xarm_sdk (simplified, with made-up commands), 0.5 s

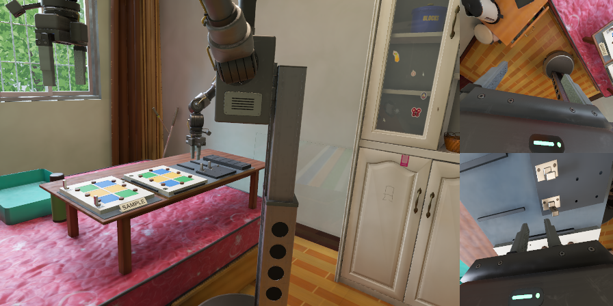R 293 -542 881, 0 0 -100, -81 59 0, 32. L 420 506 1312, 0 0 -100, 0 -100 0, 110. Base. Camera 45 1178 1337, 3 -97 -24, -100 -4 5
right.set_servo_cartesian([293.5, -542.4, 881.5, -179.9, 0.0, -126.0])
right.set_gripper_position(244)
left.set_servo_cartesian([420.0, 505.9, 1311.6, 180.0, 0.0, 0.0])
left.set_gripper_position(850)
base.move(0.0, 0.0, 0.0)

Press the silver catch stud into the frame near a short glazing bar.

right.set_servo_cartesian([184.0, -628.7, 874.1, -180.0, 0.0, -126.0])
left.set_servo_cartesian([420.3, 506.3, 1311.3, 180.0, 0.0, 0.0])
base.move(-0.1, 0.0, 0.0)
